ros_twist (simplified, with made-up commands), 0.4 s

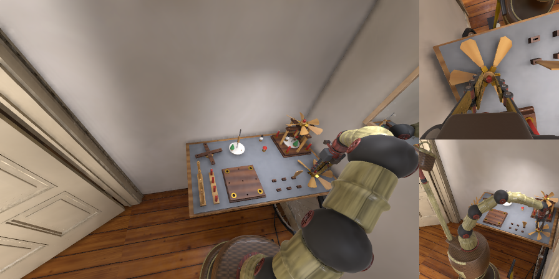R 538 -470 66, 0 -1 -100, 4 100 -1, 30. Base. Camera 58 187 826, 69 2 -72, 2 -100 0

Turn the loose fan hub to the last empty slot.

twist: {linear: {x: 0.000, y: 0.000, z: -0.014}, angular: {x: 0.00, y: 0.00, z: 0.00}}
gripper: {position: 0.030}
cmd_vel: {linear: {x: 0.000, y: 0.000}, angular: {z: 0.000}}
